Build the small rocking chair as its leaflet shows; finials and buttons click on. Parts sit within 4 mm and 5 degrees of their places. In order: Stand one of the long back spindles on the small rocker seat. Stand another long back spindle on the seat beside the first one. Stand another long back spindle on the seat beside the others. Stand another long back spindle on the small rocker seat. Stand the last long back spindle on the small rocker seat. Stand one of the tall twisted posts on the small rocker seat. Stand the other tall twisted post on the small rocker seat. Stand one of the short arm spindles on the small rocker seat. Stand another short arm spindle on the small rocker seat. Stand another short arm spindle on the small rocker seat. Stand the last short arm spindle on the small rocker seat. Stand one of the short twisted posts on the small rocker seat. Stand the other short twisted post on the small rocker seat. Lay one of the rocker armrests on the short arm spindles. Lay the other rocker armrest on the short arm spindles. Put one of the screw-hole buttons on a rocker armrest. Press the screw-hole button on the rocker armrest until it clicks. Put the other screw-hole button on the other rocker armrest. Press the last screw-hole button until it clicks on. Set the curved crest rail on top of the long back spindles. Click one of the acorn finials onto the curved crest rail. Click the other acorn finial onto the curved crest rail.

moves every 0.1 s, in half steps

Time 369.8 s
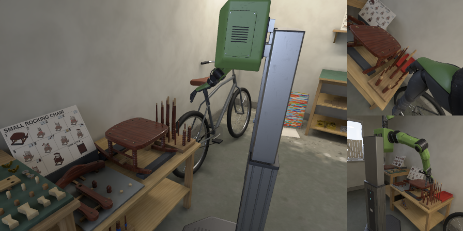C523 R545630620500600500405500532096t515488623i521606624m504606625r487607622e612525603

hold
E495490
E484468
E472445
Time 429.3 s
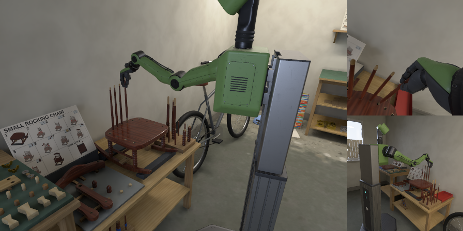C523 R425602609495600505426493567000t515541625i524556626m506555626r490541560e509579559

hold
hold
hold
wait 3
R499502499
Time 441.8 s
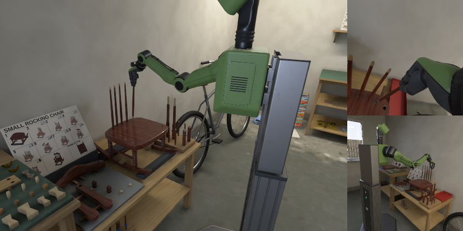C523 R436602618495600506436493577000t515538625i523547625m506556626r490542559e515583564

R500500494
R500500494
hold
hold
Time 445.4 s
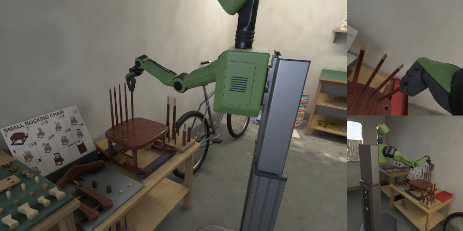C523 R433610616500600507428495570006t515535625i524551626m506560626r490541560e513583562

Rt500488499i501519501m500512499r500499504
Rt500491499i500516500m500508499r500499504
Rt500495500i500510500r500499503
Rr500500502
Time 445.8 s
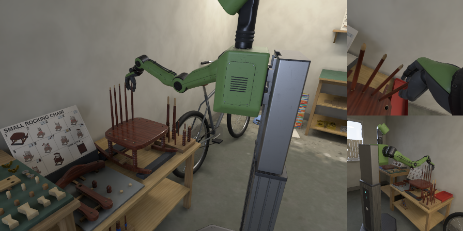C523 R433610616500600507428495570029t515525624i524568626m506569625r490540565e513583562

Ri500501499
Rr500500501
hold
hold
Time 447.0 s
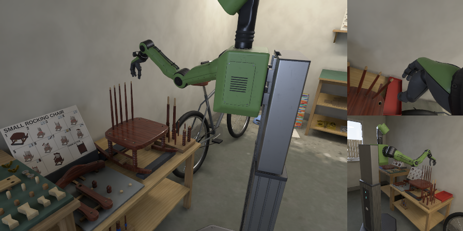C523 R442589618499600505438496578043t514518625i524576625m506576625r490540566e514578566

R584512523494538503500
R583522521496538501500
R581528520497538503500
R580530518497540503500
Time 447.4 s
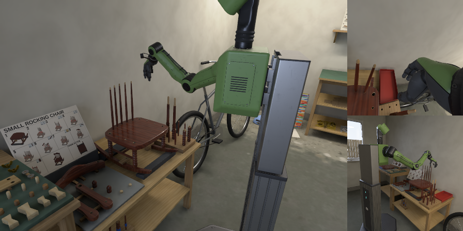C523 R461593623497600502466497594043t514518625i524576625m506576625r490540566e526585572

R581532517497540500500
R581534517499538499500
R581538517501538499500
R580540516501538499500
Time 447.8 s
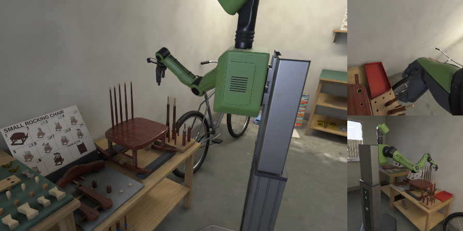C523 R478601627497600503494497600043t514518625i524576625m506576625r490540566e539591576

R579540514501538499500
R576544514503538497500
R577552513503538497500
R573566511503536494500
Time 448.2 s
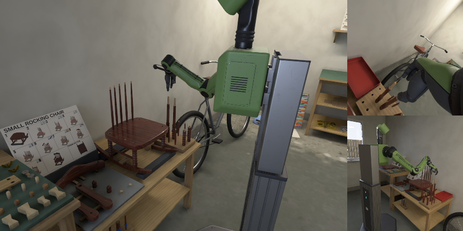C523 R493610629499600505519495598043t514518625i524576625m506576625r490540566e551595578

R566578509503530494500
R545584507
R524586502501500499500
R508584500501490499500
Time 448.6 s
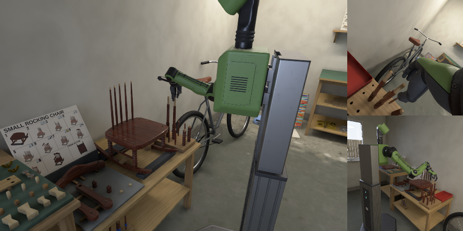C523 R503630631502600507530493595043t514518625i524576625m506576625r490540566e561600576

R501578499500484500500
R500568500500484500500
R500556500500484500500
R499534499
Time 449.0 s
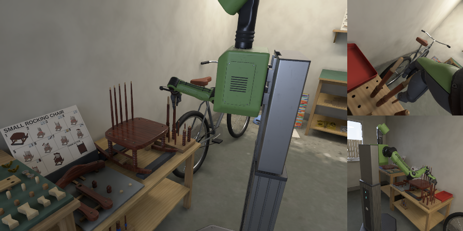C523 R504643631502600507519493598043t514518625i524576625m506576625r490540566e566604573

hold
R499500499
hold
hold
hold
R500498500
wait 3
Rt501507500i500496500m500495500
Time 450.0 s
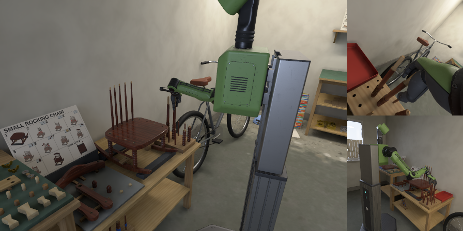C523 R503644631501600507519493598043t514518625i524576625m506576625r490540566e566604573

hold
Rt500507500i500495500m500495500
Rt500505500i500496500m500495500
Rt500505500i500496500m500495500
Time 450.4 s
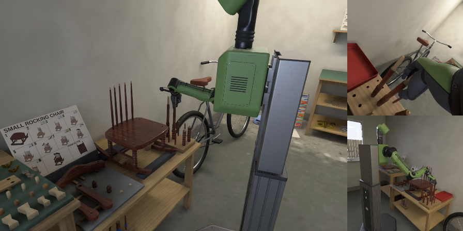C523 R503644631501600507519493598029t515526625i524570625m506570625r490540566e566604573

Rt500505500i500496500m500495500
Rt500505500i500496500m500495500
Rt500505500i500496500m500495500
Rt500505500i500496500m500495500
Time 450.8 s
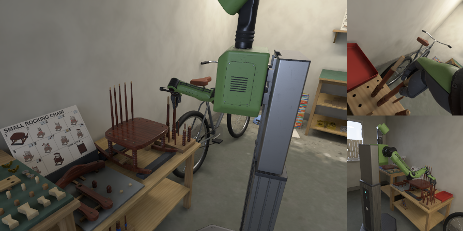C523 R503644631501600507519493598018t515532625i524565625m506563625r490540566e566604573

Rt500505500i500496500m500495500
Rt500505500i500495500m500495500
Rt500501499i500495500m501500500
Rt500505498i499499499m500499499
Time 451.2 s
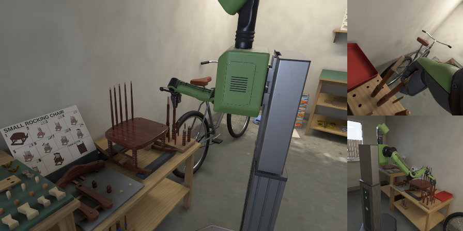C523 R503644631501600507519493598012t515534625i524561626m506560626r490540566e566604573

Rt500510496i499498498m500497498r500500497
R499484501500504500500t501509498i499499499
R497456500500510500500t500506498m500498499r500500497
R496430498500514500500m500497499r500500497
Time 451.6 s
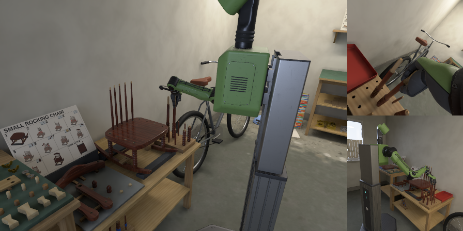C523 R503640631502600507523493597011t516536624i524563625m506560625r490540563e565603574

R493416496500514500500i499496499
R485406492499504499500t500506499r500501497
R472398488499492499500t501507498
R460398483500478500500t501508498r500501498
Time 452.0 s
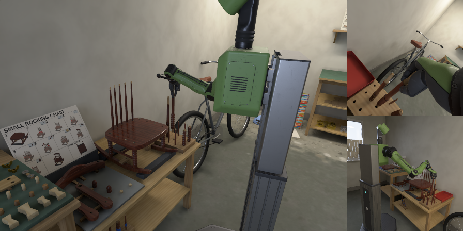C523 R500620629502600506525493596011t515535624i523562625m506560625r490541559e558598577

R448404477500468500500r500501498
R442414472500464500500i500496499
R436424469501462501500r500501498
R435434465501460501500
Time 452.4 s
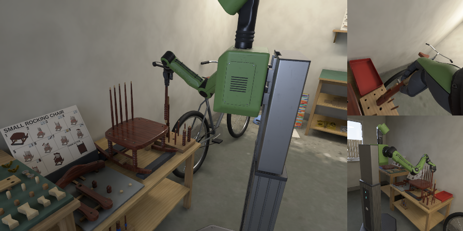C523 R488601624500600507500493600011t516536624i524562625m506560625r490542557e548594578

R435442460500460500500
R434452455500460500500
R431460452500462500500
R427466448499462501500
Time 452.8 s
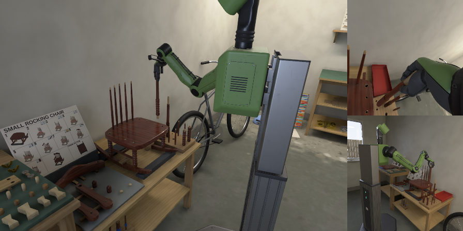C523 R473591615498600507471492595010t516536624i524562625m507560625r490542556e536592574

R424472445499462501500
R421478442500460500500
R420480438500460500500
R416482433499462501500
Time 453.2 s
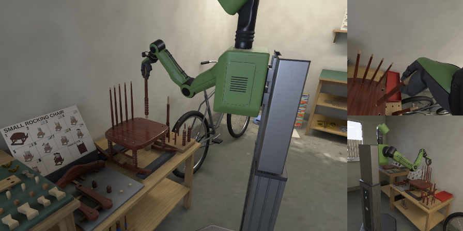C523 R457586603496600506444493583010t516536624i524562625m507560625r490542556e523590565

R413482430499462501500
R412484429500462503500
R412484426500464503500
R412488426499466501500
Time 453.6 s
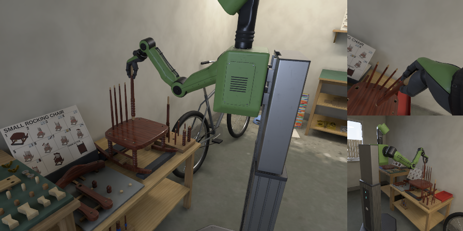C523 R438582588494600504424493564010t516536624i524562625m507560625r490542556e510586555

R411492428499466501500
R409502429501468501500
R409514432501470501500
R417528443500476500500
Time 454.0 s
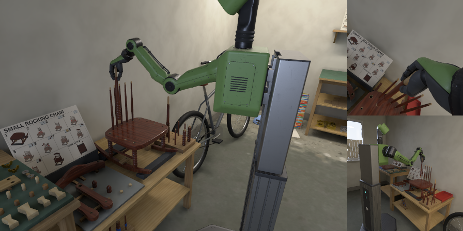C523 R419583573494600503410493544010t516536624i524562625m507560625r490542556e500579544

R432542457500482500500m499496498
R451548471501488501500
R472544485501494501500
R490530495
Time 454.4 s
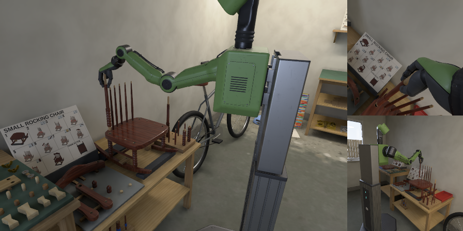C523 R408591567494600503406493535010t516536624i524563625m506559625r490542556e497576539

R499514499
hold
hold
Ri499495499m501498500
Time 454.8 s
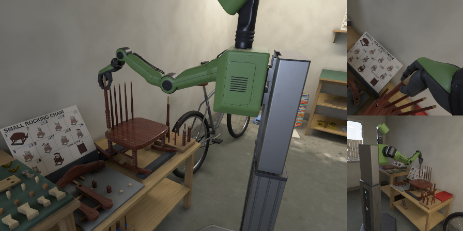C523 R407594566494600502406493535010t516536624i524563625m506559624r490542556e497577539

R500500500500500500500
hold
hold
hold
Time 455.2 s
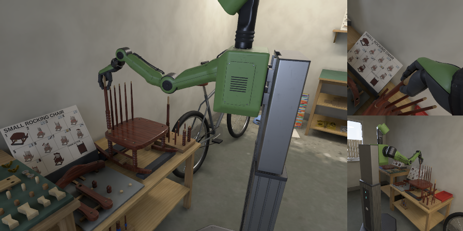C523 R407594566494600502406493535010t516536624i524562626m506559625r490542556e497577539

hold
hold
hold
R499502501
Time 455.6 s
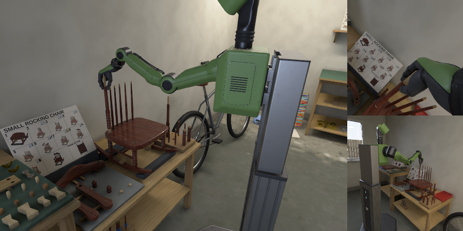C523 R407594566494600502406493535010t516536624i524562626m506559625r490542556e497577539

R497504503
R497504503
R497502503
R497502503
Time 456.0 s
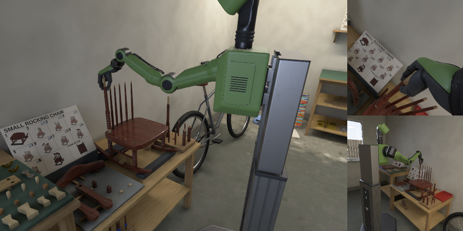C523 R407595567494600502406493535010t516536624i524562626m506559625r490542556e497577539

R497502503
R499502501
hold
hold
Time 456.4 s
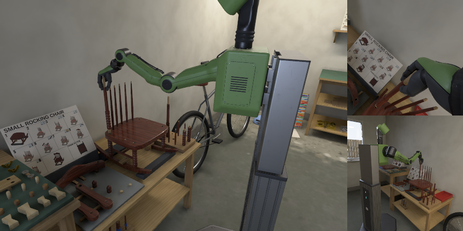C523 R406595567494600503406493535010t516536624i524562626m506559625r490542556e497577539

hold
hold
hold
hold
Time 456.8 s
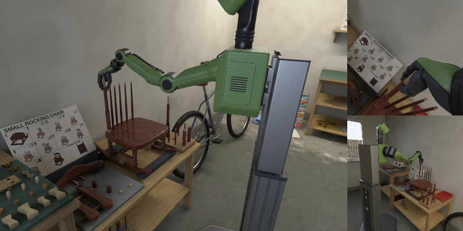C523 R406595567494600503406493535010t516536624i524562626m506559625r490542556e497577539

R501502499
R501506499
R501510499
R501512499
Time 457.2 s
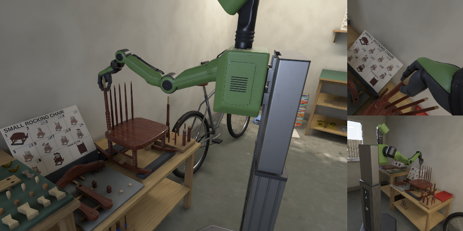C523 R406596567494600503406493535010t516536624i524562626m506559625r490542556e497577539

hold
R500502500
hold
hold
R506514497500500503500
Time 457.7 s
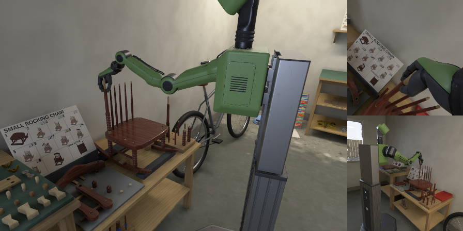C523 R406597567494600503406493535010t516536624i524562626m506559625r490542556e498578539

R510526493501500504500
R509526495503498503500
R504516496
R503510497
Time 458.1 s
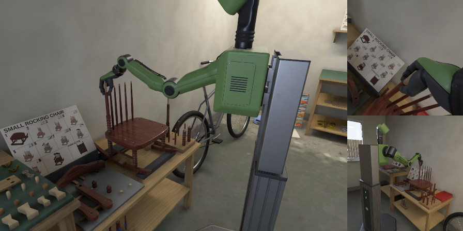C523 R408602566491600504406491534010t516536624i524562626m506559625r490542556e500584538

hold
R501502499500500500500
hold
hold
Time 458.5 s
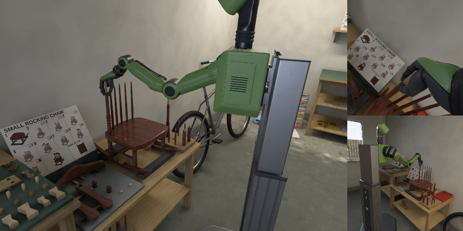C523 R408602566491600504406490534010t516535625i524562626m506559625r490542556e500584538

Rt500505499i499496499m500498499
Rt500502500i500499500m500499500
Rt500499500i500501500m500501500
Rt500498500i500502500m500503500
Rt500497500i500503500m500504500
Rt500496500i500504500m500505500
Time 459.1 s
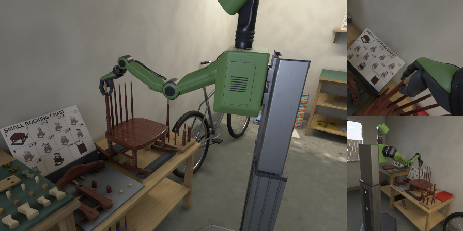C523 R408603566491600504406491534015t515533625i524565626m506561625r490542556e500584538

R500500500t500488500i500511500m500511500r500499504
Rt500486500i500511500m500513500r500499505
Ri499507499r500499505
Rr500499505
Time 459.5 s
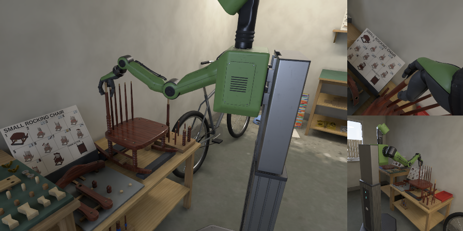C523 R408603566491600504406490534041t515519625i524576625m506575625r490541562e500584538

Rr500499504
Rr500499503
Rr500500502
hold
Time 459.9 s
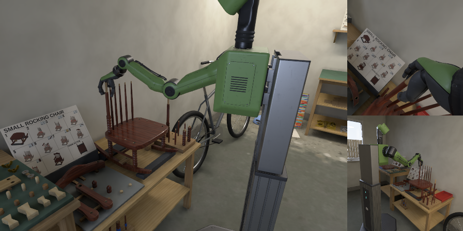C523 R408603566491600504406490534043t515518625i523576625m507576625r490540566e500584538

hold
hold
R500468500
R500436500
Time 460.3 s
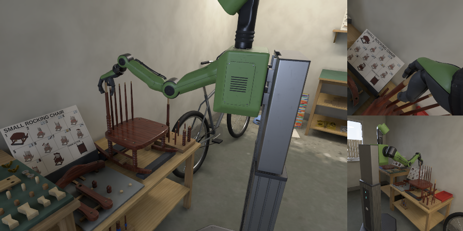C523 R408598566491600504406490534043t515518625i523576625m507576625r490540566e500584538

R499410501
R505406506500504500500
R527414526496514501500
R552438550493524498500
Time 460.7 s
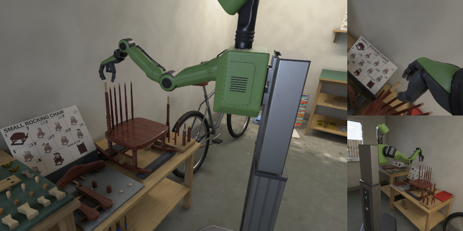C523 R410582568491600503408490538043t515518625i523576625m507576625r490540566e497575541

R570472569492532500500
R579500576492536500500
R581522578493538498500
R579528576494538497500
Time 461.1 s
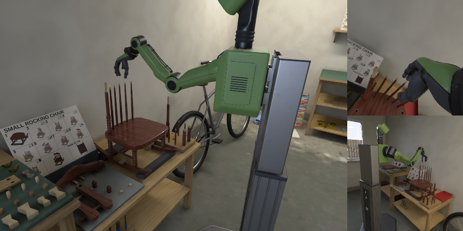C523 R428581586491600499423494563043t515518625i523576625m506576625r490540566e504580551

R581534575494538497500
R582536574497538497500
R584538572497538497500
R584538572500538497500
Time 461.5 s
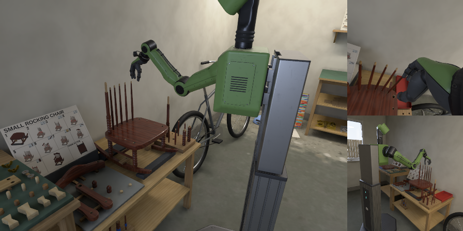C523 R446588601492600499444497583043t515518625i523576625m506576625r490540566e515587561

R582538571500538497500
R583540568499538496500
R584542567502538496500
R584542567502538496500
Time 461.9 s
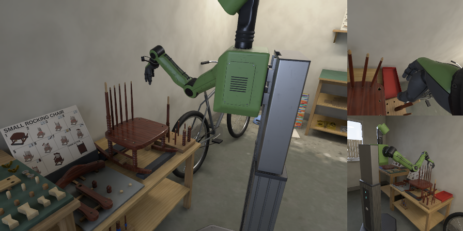C523 R461596614494600501466497594043t515518625i523576625m506576625r490540566e529592569

R584544567502538496500
R583546565503538494500
R580552562504536496500
R577558559504534496500
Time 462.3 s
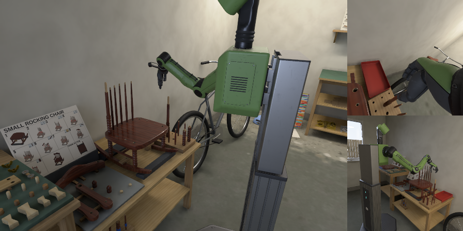C523 R481608629498600504496496600043t515518625i523576625m506576625r490540566e542594576

R570568552504530496500
R561578545504524496500
R539586530
R519588515503500500500
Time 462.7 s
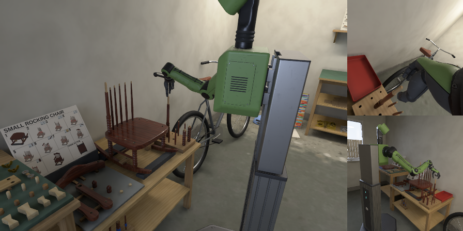C523 R491625638501600506510494599043t515518625i523576625m506576625r490540566e552596577

R508586503503492500500
R503578500501488499500
R500568500500488500500
R499556499500488500500
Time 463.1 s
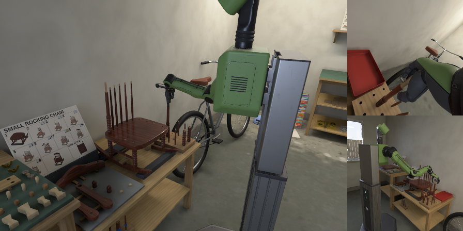C523 R492641638500600507502493600043t515518625i523576625m506576625r490540566e556601574

R499532499
hold
R501500499
hold
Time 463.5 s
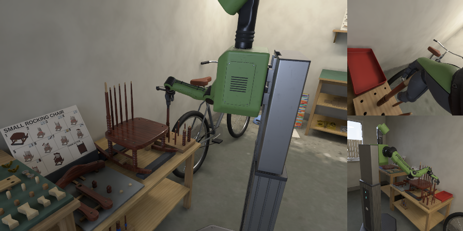C523 R492644638500600507500493600043t515518625i523576625m506576625r490540566e557603573

Rt500505499i500497500m500496500
Rt500506499i500496500m500495500
Rt500505500m500495500
Rt500503500i500496500m500495500
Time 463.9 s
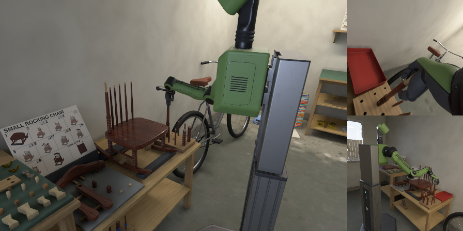C523 R492644638500600507500493600033t515524624i523572625m506571625r490540566e557603573

Rt500503500m500495500
Rt500504500i500497500m500495500
Ri500497500m500495500
Rt500503500i500497500m500495500
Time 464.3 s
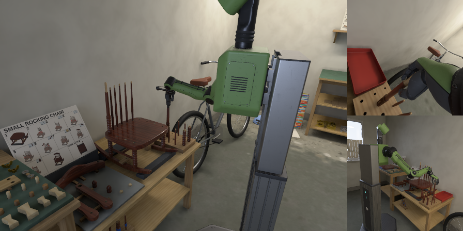C523 R492644638500600507500493600024t516527624i523568625m506564625r490540566e557603573

Rt499504500i500497500m500495500
Ri500497500m500495500
Rt500504500i500497500m500495500
Rt500504500i500497500m500495500
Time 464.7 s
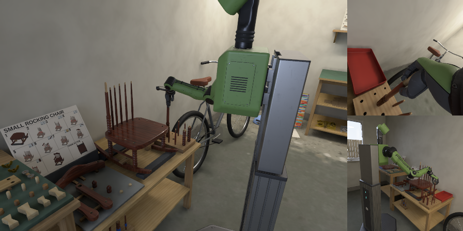C523 R492644638500600507500493600016t515531624i523565625m506559625r490540566e557603573

Rt500504500i500497500m500495500
Rt500504500i500497500m500495500
Rt500499500i500496500m500495500
Rt500503499i500499500m500499499r500500499
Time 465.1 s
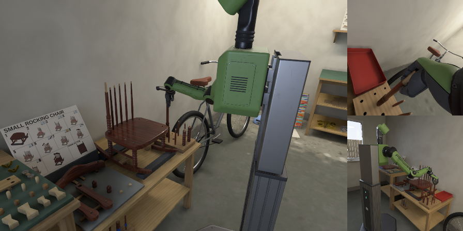C523 R492644638500600507500493600010t515533625i524562625m506553626r490540566e557603573

R500496500t501506498r500500497
R500474500500506500500t501509498i500498499m500499499
R497446500501510501500t501507499m500497499r500500497
R493426498501510501500t501504499i499495499r500500497
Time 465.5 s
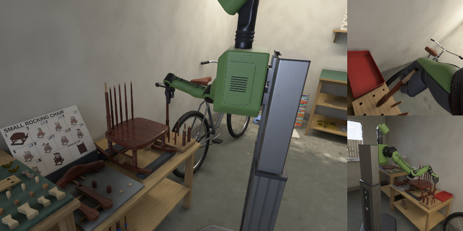C523 R492636638500600507504493600006t515537624i524564626m507551624r490540562e557601574

R487416495t501504499i499494499
R472408491499496499500t501505499r500500497
R458404487499486499500t501507498i499494498m499499499
R444406484500478500500i499494498r500501498
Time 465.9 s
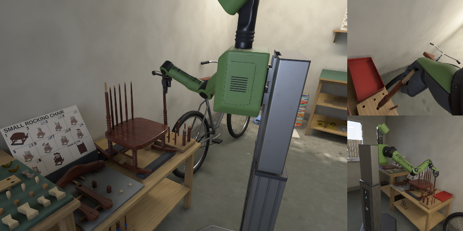C523 R485617636500600507499493600005t514536624i524563626m506550623r490541559e550596577

R436410481500472500500t502507498m500498500r500501498
R430416478500468500500i499493498
R427422478500468500500
R420426476500466500500r499501499
